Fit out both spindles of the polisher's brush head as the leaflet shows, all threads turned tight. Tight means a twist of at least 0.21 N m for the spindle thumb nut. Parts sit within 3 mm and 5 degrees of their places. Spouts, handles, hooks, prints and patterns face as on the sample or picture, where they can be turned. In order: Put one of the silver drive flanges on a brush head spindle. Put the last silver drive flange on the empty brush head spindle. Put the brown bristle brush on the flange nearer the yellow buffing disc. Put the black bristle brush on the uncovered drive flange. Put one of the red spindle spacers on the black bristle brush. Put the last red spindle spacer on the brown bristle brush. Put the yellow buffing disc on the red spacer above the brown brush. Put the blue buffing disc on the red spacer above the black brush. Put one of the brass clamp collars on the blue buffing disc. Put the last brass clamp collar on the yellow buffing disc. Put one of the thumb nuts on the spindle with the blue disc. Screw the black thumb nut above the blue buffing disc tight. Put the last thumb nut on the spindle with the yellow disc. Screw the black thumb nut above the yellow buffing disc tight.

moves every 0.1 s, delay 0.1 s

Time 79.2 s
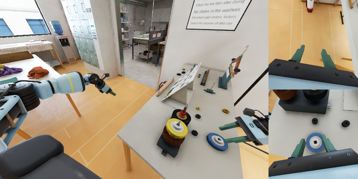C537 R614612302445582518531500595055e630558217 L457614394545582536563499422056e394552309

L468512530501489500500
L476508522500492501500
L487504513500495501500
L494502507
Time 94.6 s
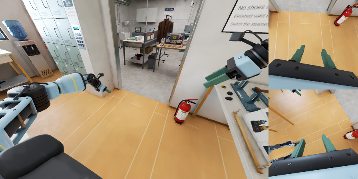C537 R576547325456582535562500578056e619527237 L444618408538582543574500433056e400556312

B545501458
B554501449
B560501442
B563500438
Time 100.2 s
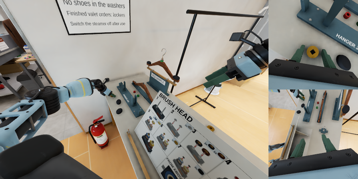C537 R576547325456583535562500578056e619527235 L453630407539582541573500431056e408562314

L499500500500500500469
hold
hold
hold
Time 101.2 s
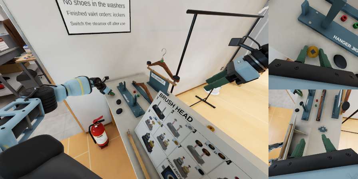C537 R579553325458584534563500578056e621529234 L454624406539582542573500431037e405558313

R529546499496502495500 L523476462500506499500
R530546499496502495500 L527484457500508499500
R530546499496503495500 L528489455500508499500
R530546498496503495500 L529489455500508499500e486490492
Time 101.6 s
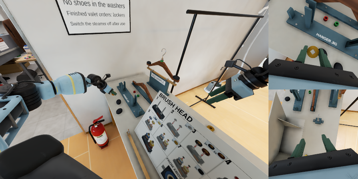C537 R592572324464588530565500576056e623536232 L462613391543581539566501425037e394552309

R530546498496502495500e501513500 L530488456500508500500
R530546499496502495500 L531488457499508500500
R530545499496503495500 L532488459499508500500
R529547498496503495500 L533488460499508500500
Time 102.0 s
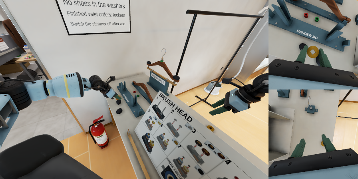C537 R603589324471592526568500574056e623543232 L473609375547581535559501419037e390548306

R529545499496502496500 L536486462500508500500
R528544499496502496500 L537486464500508500500
R524536499497502496500 L539485467499507500500
R517526499498502497500 L540485470499506500500e520494513
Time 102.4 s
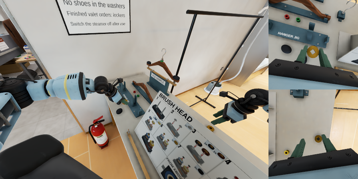C537 R617612323478595521570501571056e621551235 L490603356551581528548501412037e392547308

R511515500498501498500 L534488477500505500500e520494512
R505508500 L525491484500504500500e516495509
L515494491500503500500
L507497496
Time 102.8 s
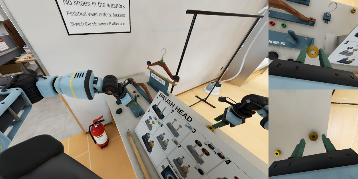C537 R622619323481597518571501570056e619554237 L504598345553582524541500409037e400545313

L503498499
hold
hold
hold
hold
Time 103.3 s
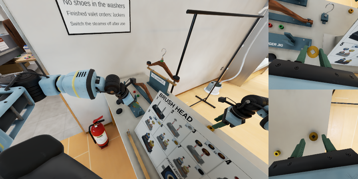C537 R622620322482597518571500570056e619554237 L506597344553582523540500408037e402544314

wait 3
R499510500
R498521500
R498525499
R499520500501501499500
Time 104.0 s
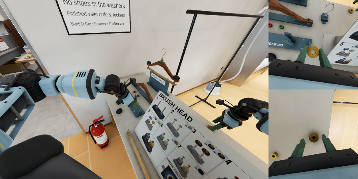C537 R622625322482597518571500570056e618556238 L506597344553582523540500408037e402544314

R500518500
R500515500
R500509500
hold
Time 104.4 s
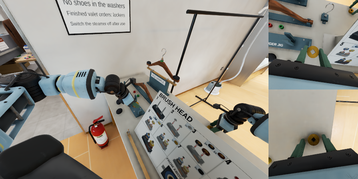C537 R621633322482597519572500569056e617560238 L506597344553582523540500408037e402544314

hold
R500500500500500500469
hold
hold
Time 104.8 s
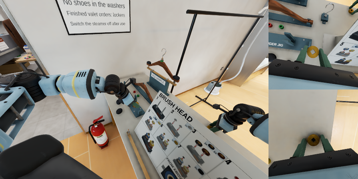C537 R621633322483597519572499569040e617560238 L506597344553582523540500408037e402544314

hold
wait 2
R500484500
R498467499
R493455496500502501500
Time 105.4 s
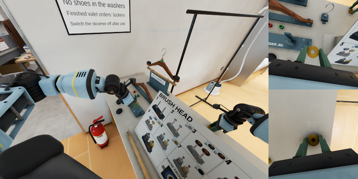C537 R621631322482597519572500569037e617559238 L506597344553582523540500408037e402544314

R488452491499504501500e514472487
R483451488499507501500
R479452486500509500500
R478455484500509500500
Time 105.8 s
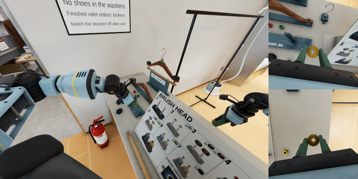C537 R617611319483597520576500565037e623548232 L506597344553582523540501408037e402544314

R478453484500509501500
R477454484499509501500
R477454485500509500500
R478454485500509500500
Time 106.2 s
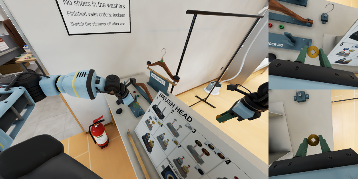C537 R607591313486597522584500554037e628539224 L506597344553582523540500408037e402545314

R478454485500509501500e501476492
R478454485500509501500
R478453484500510500500
R477454484499510500500
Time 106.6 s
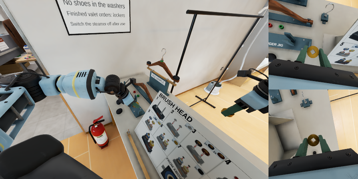C537 R598571306489596524591500541037e628530221 L506597344553582523540500408037e402545314

R478456485499509500500
R482464488500507500500
R487473491500505500500
R492484495500503501500
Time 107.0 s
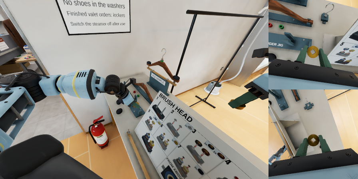C537 R589553300493597525596500529037e627521220 L506597344553582523540500408037e402545314

R496492498
R499497499
hold
hold
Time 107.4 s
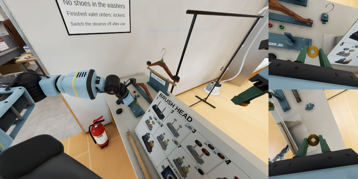C537 R587548299493597525597500526037e626519220 L506597344553582523540500408037e402545314

hold
B495500504
B487499510
B478497518
B469496525
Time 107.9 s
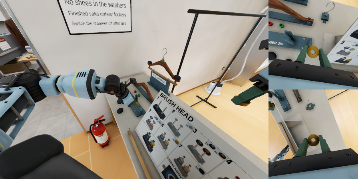C537 R587548298492597525596501526037e625519219 L506597344553582523540500408037e402544313

B461495532
B454494537
B447493543
B441492547
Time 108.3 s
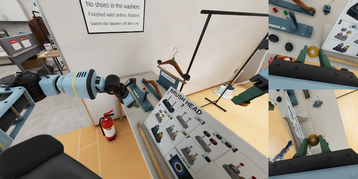C537 R587548299493597525596501526037e626519220 L506597344553582523540500408037e402544313

B437491551
B434491554
B432490556
B431490556
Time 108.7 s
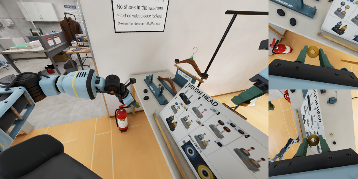C537 R587548299493597525596500526037e626519220 L506597344553582523540500408037e402545314

B431490556
B432490556
B435490554
B439491550
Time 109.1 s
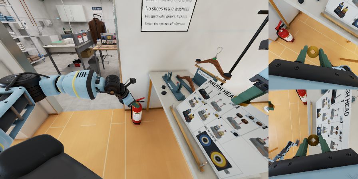C537 R587548299493597525596500526037e626519220 L506597344553582523540500408037e402545314

B444493545
B449494541
B456494536
B464495530
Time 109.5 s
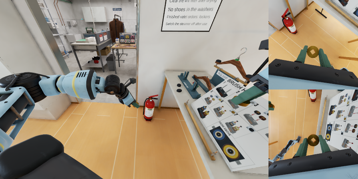C537 R587548299493597525596500526037e626519220 L506597344553582523540501408037e402545314

B472497523
B481498516
B490499508
B496499503
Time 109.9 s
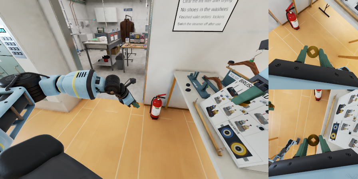C537 R587548299493596525596500526037e626519221 L506597344553582523540501408037e402545314

B494497502
B488493504
L499498497500500500500 B480489506
B473485509
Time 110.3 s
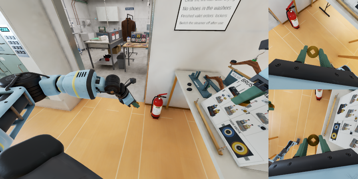C537 R587548298493597525596501526037e626519219 L506598344553582523540500408037e402544313

B467482512
B461478514
B456475515
B452473516
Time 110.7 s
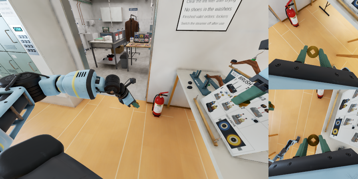C537 R587548299493597525596501526037e626519220 L506597344553582523540500408037e402544313

B448471518
L500500500 B445468520
B442466521
B440465521
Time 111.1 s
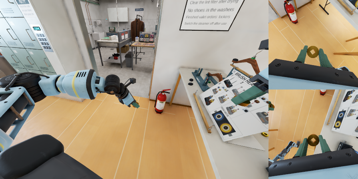C537 R587548299493597525596500526037e626519220 L506597344553582523540500408037e402544314

B438465521
B438464522
B438464522
B439465522
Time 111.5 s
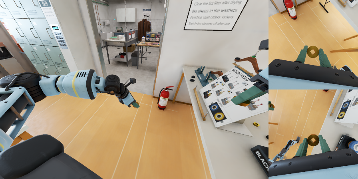C537 R587548299493597525596500526037e626519220 L506597344553582523540500408037e402545314

B440466521
B442467520
B445468519
B449470518
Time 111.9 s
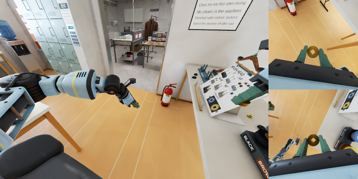C537 R587548299493597525596500526037e626519220 L506597344553582523540500408037e402545314

B453473517
B458477515
B463480513
B469483511
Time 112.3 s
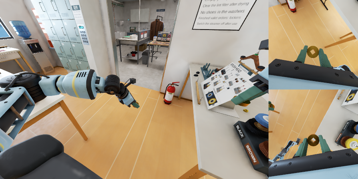C537 R587548299493596525596500526037e626519221 L506597344553582523540500408037e402545314

B475486509
B482489506
B488493504
hold
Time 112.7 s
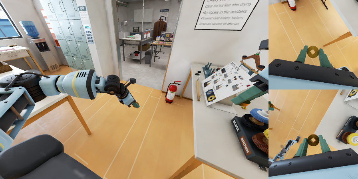C537 R587548299493596525596500526037e626519221 L506597344553582523540500408037e402545314

hold
hold
hold
hold
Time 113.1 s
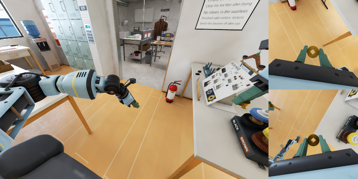C537 R587548299493597525596500526037e626519220 L506597344553582523540500408037e402545314

hold
hold
hold
hold
B501498501
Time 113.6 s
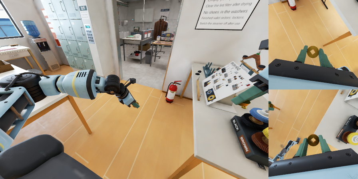C537 R587548299493597525596500526037e626519220 L506597344553582523540500408037e402545314

B501495502
B502491503
B502488504
B503486505
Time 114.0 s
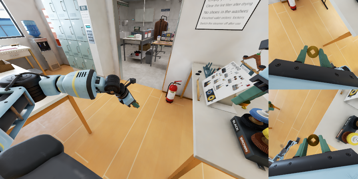C537 R587548299493597525596500526037e626519220 L506597344553582523540500408037e402545314

B503484506
B504481507
B505478509
B505476510
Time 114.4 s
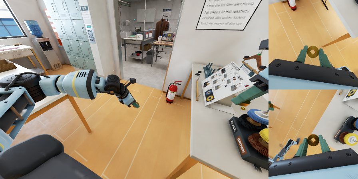C537 R587548299493597525596500526037e626519220 L506597344553582523540500408037e402545314

B505473510
B506471510
B507469511
B507468512
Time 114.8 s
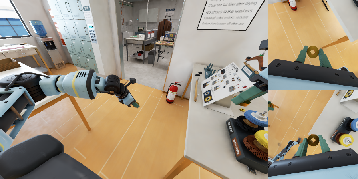C537 R587548299493597525596500526037e626519220 L506597344553582523540500408037e402545314

B507466513
B507465514
B508463514
B508462514
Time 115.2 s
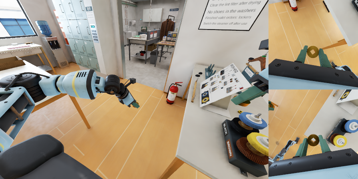C537 R587548299493597525596500526037e626519220 L506597344553582523540500408037e402545314

B508461514
B508461515
B509461515
B509460515
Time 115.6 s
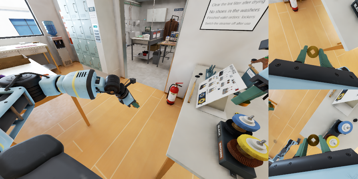C537 R587548299493597525596500526037e626519220 L506597344553582523540500408037e402545314

B509460515
B508460515
B508461515
B508461515
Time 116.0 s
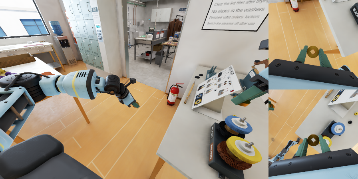C537 R587548299493597525596501526037e626519220 L506597344553582523540500408037e402545314

B508462514
B508463514
B508465513
B507466513
